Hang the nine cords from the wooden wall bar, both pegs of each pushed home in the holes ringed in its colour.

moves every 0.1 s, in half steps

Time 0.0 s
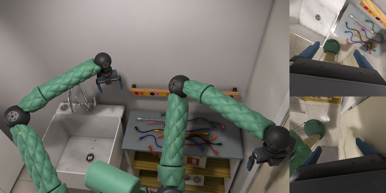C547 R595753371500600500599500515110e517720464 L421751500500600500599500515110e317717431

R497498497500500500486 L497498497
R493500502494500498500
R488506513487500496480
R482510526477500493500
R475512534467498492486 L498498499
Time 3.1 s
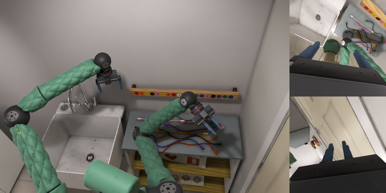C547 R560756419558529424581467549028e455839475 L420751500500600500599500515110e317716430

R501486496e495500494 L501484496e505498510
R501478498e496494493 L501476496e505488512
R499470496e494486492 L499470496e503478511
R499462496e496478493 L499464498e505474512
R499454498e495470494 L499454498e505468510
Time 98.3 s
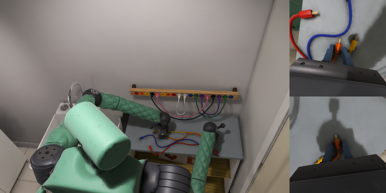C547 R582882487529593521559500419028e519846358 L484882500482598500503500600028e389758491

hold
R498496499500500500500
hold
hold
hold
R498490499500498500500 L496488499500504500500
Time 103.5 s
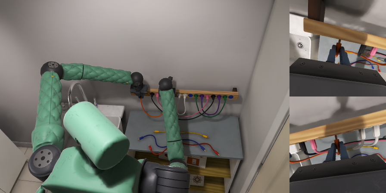C547 R504816535506594534599500485014e508830408 L457817542502599517599500484014e349705495

R505496525502500501500 L506496527
R506498523 L506498527502500499500
R504496514 L504498516502500499500
L505498512
R504498507 L503498509
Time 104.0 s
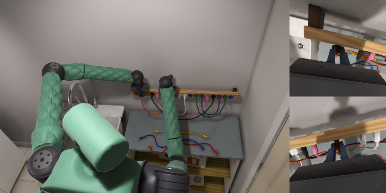C547 R504816538505594533599500485014e508828411 L457817545502599517599501484014e350707496

R503498505 L505498506e512498502
R503498503e501496502 L503498503e510500503
R502498501 L504498499
R501498498 L503498497
R501498496502500501514 L504498495500500500514
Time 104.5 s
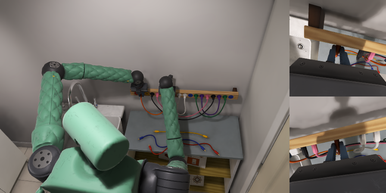C547 R504816538505594534599500484014e508828410 L457817545502598518599501484014e350705496

hold
hold
R502496494 L502496494
hold
hold
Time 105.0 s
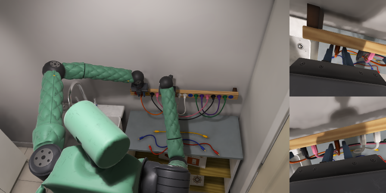C547 R505816538505594534599500485028e508828409 L458817545502598517599501484028e350705496

hold
hold
hold
hold
hold
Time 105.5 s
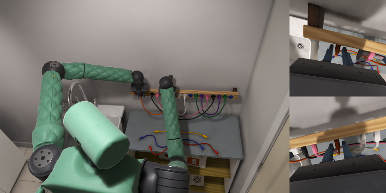C547 R504816537505594534599500485028e508828409 L458817545502598517599501484028e350705496

R502496488502508501500 L498490485500492500500
R503496478506516502500 L496482472502484499500
R508492461506526502500 L496476453502476499500
R514488446504534499500 L495476440500470500500
R525494432502538499500 L500484433500466500500
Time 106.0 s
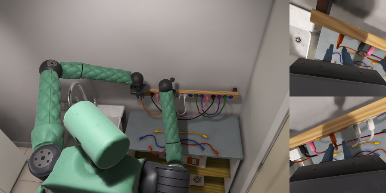C547 R506815530511593536595502468028e505832404 L456813537500598518600500500028e347702495

R535504425502538501500 L506494433500464500500
R546516426502540501500 L512510435500464500500e527508506
R552526434500538500503 L518522441500466500500
R557538444500538500500 L521534446500466500500
R559546451500540500500 L520544454500466500500
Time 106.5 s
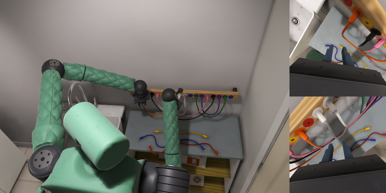C547 R517820513522592531578503437031e502839390 L459817521495598518595499532028e352703496

R560550456501540498500 L522552461500466500500
R558548459501538498500 L523554467501466498500
R562552462498540499500 L523556472501466498500
R561554464498540499500 L522556475500466500500
R560554468500538500500e498502487 L523556478500466500500
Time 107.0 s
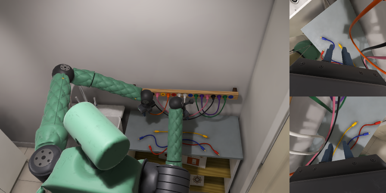C547 R533835503532592521550502414031e499843381 L465832513490598515580499560028e362714498

R557552469500538500500e499502489 L525556478501466498500
R557554469500538500500 L525558480502466499500
R557554471500538500500 L524560482502468501500
R556554473500538500500 L524556484500468500500e549552498
R556554475498540499500 L524560484500466500500e547558496
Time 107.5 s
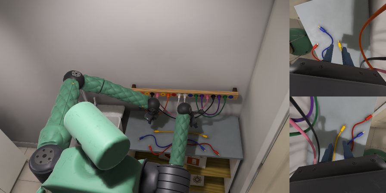C547 R549850496537593508517502402031e497844377 L472848509486598512558499581028e372727498

R553556477498540499500 L524560489502466499500e540560493
R550558480500538500500 L522562490502466499500
R549560484500538500500 L520560496502466501500
R545556491500538500500 L521558500500466500500
R534548498500536500500 L517552505501466498500
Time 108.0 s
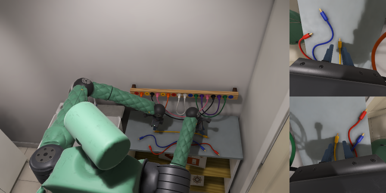C547 R562866492537593494482501402031e495843380 L478865508483598508530498595028e381741496

R522538503500532500500 L512546508502468499500
R509522505500524500500 L505532510502478501500
R503508503499514502500 L502514507500488500500
R500502500500508500500 L501504502500494500500
L500500500
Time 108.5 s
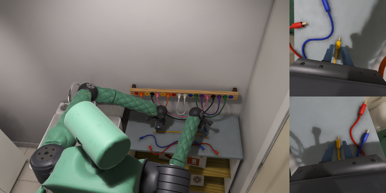C547 R566873493534593486463500407031e493841386 L480873510481598505512498599028e385749494

L501498498502498501500
hold
hold
L498498499
hold
R498496499
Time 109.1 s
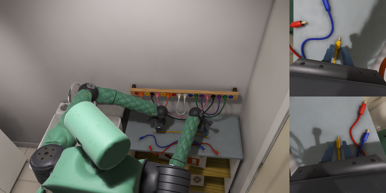C547 R565873493534593486463500407031e493841386 L480873510481598505511497599028e385749494

R498496501 L496498499
R496496501 L496498501
R496496501
hold
L499496498
hold
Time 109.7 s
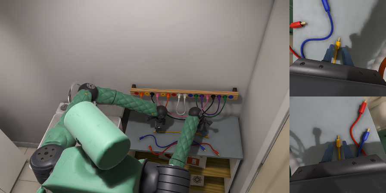C547 R565873493534593486463500407031e493841387 L480873510481598505511497599028e385749494

R501504498 L498504499501500498500
R501518498501500502500 L498518499
R499532498 L498530499499500498500
R499536498501502502500e512496508 L500534500
R499532498 L498532499501502496500
